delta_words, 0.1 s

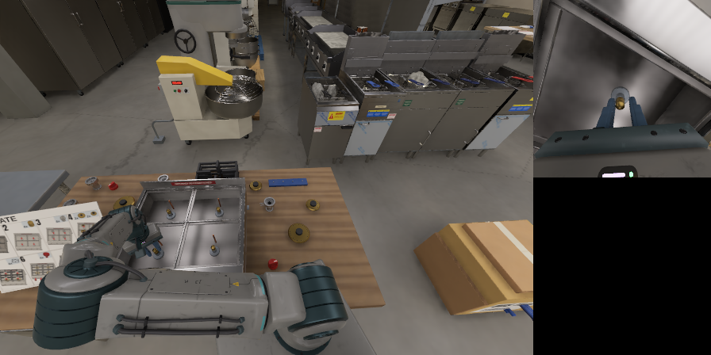R -434 750 328, -1 100 -1, -80 -1 -60, 25. Base. Head -21 46. Camera 855, 0 72 69, 100 0 0

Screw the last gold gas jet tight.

R right 2 away 1 ccw 7
